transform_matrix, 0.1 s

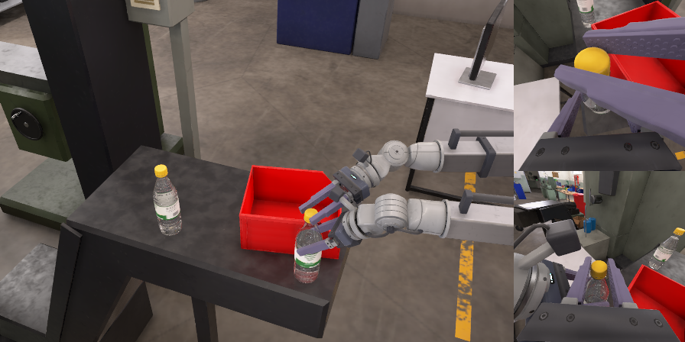R 775 -372 217, 94 9 -33, 10 -100 0, 31. L 769 -372 125, 42 -55 -72, -80 -61 0, 64. Camera 1179 262 936, -31 -72 -63, -92 40 0
right matrix: 0.328 0.096 0.940 0.775 0.031 -0.995 0.091 -0.372 0.944 0.000 -0.329 0.217; gripper: 0.031
left matrix: 0.436 -0.795 0.421 0.769 -0.570 -0.606 -0.554 -0.372 0.696 0.002 -0.718 0.125; gripper: 0.064

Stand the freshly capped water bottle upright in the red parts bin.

right matrix: 0.329 0.087 0.940 0.774 0.027 -0.996 0.082 -0.371 0.944 -0.001 -0.330 0.218; gripper: 0.045
left matrix: 0.443 -0.789 0.426 0.769 -0.567 -0.614 -0.548 -0.372 0.694 0.001 -0.720 0.124; gripper: 0.054
